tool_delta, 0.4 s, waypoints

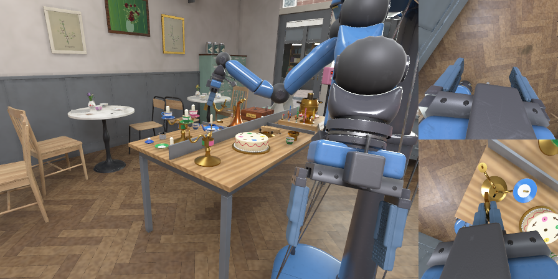R 6 203 1236, -29 96 6, 6 -5 100, 11. L 160 213 238, -18 93 -32, -97 -11 24, 94. Base. Camera 555, 0 31 95, 100 -1 0

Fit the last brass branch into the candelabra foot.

R467523549499484538489 L498500497500500500500 B500500500
